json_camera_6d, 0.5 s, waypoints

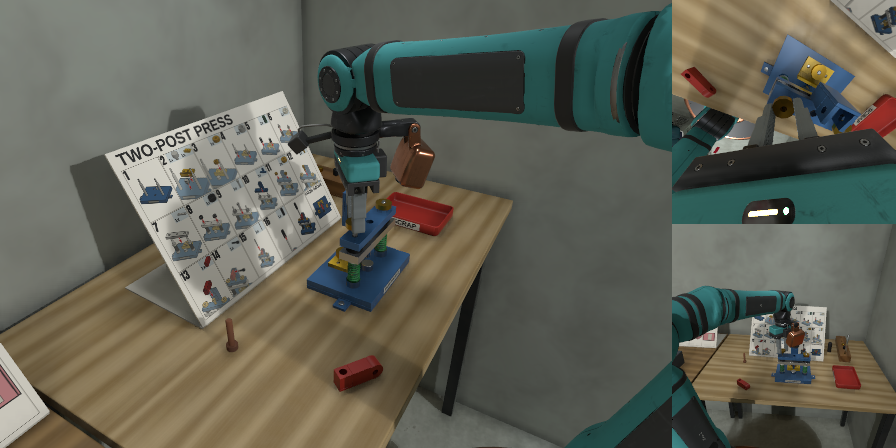R 32 -7 760, 3 86 52, -18 -50 85, 27. Camera 530, 1 -86 -51
{"arm": {"position": [0.032, -0.007, 0.760], "rotation": [-0.984, 0.113, -0.138, -0.177, -0.503, 0.846], "gripper": 0.027}}

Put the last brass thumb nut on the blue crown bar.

{"arm": {"position": [0.032, 0.000, 0.765], "rotation": [-0.984, 0.113, -0.138, -0.177, -0.504, 0.845], "gripper": 0.000}}
